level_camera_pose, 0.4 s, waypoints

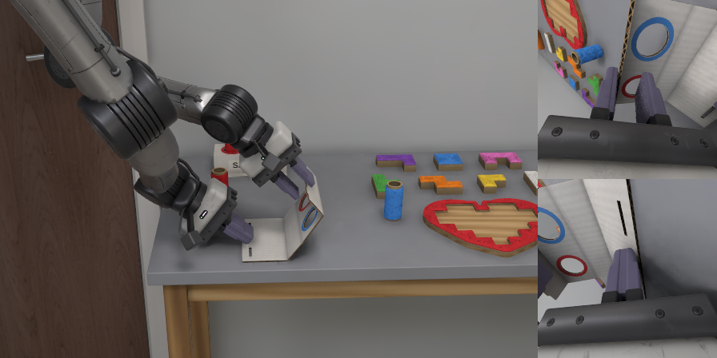R -51 670 1208, 80 61 2, -60 80 -2, 0. L 45 576 1210, 67 74 2, -74 67 -2, 24. Base. Camera 685, -1 42 91, 100 1 0
R487667552580561502440580498000 L511644553567574502426567498024 B500500500

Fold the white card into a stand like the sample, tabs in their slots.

R487669552579562502438579498000 L510638553565576502424565497024
